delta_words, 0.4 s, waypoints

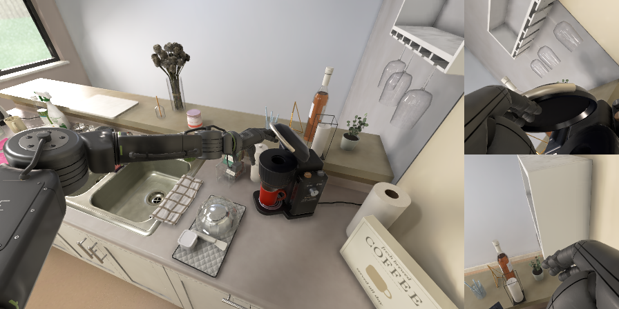R 374 -23 282, -54 68 50, 75 11 65, 81, tips 13 -10 103, 18 89 104, 3 90 105, -11 90 102, -24 88 86. L 98 385 492, 47 82 31, -69 57 -46, 81, tips 13 10 103, 18 -89 104, 3 -88 105, -11 -90 102, -24 -88 86. Camera 714, 0 63 78, 100 0 0

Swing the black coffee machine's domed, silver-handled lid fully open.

R right 1 tipaway 0 L right 63 up 58 away 9 tipnear 2 tipleft 3t500500500m500496499
